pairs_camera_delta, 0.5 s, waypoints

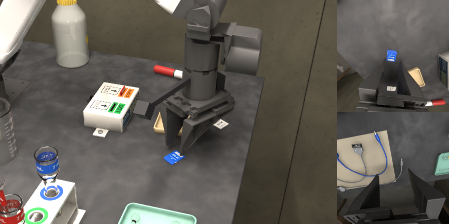R -176 267 399, -2 79 62, 22 -60 77, 75. L 13 56 887, -4 83 55, -64 -44 63, 34. Camera 579, 2 -82 -57

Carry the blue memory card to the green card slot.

L: position x=+10 y=+9 z=+1 rotation rx=+1.1 ry=-2.2 rz=-2.8
